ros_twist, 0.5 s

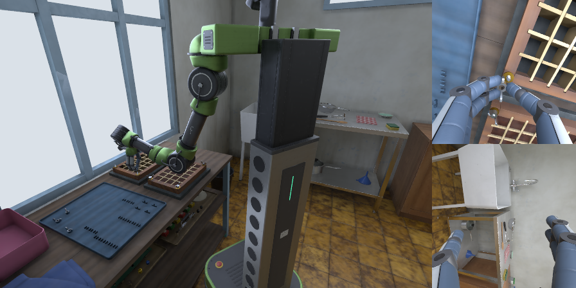R 432 -609 306, 65 -71 -28, 19 -21 96, 126, tips 0 -75 146, 12 74 147, -12 74 147. L 510 467 106, 0 2 -100, 71 -71 -1, 7, tips 0 12 146, 12 -12 146, -12 -12 146. Base. Camera -654 619 721, 79 -46 -40, -51 -86 -1

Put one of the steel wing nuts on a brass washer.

right_twist: {linear: {x: 0.000, y: 0.000, z: 0.000}, angular: {x: 0.00, y: 0.00, z: 0.00}}
right_gripper: {position: 0.126}
right_thumb: {thumb_x: 0.000, thumb_y: 0.000, thumb_z: 0.000}
right_index: {index_x: 0.000, index_y: 0.000, index_z: 0.000}
right_middle: {middle_x: 0.000, middle_y: 0.000, middle_z: 0.000}
left_twist: {linear: {x: 0.013, y: -0.011, z: -0.025}, angular: {x: -0.02, y: -0.01, z: 0.00}}
left_gripper: {position: 0.000}
left_thumb: {thumb_x: 0.000, thumb_y: 0.000, thumb_z: 0.000}
left_index: {index_x: 0.000, index_y: 0.000, index_z: 0.000}
left_middle: {middle_x: 0.000, middle_y: 0.000, middle_z: 0.000}
cmd_vel: {linear: {x: 0.000, y: 0.000}, angular: {z: 0.000}}
